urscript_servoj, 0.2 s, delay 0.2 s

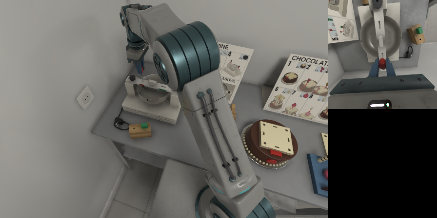R joints -55 39 -13 71 9 71 131, 471 448 244, 0 1 -100, -100 -2 0, 18. Torso joints 580. Base. Camera -9 173 720, 53 18 -83, 33 -95 0
servoj([-0.9558, 0.6737, -0.2212, 1.2385, 0.1500, 1.2404, 2.2817])
rq_move(213)
set_torso([0.580])
set_base([0.000, 0.000, 0.0000])

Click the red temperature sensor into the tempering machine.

servoj([-0.9540, 0.6872, -0.2190, 1.2653, 0.1536, 1.2004, 2.2769])
rq_move(255)
set_base([0.000, 0.000, 0.0002])
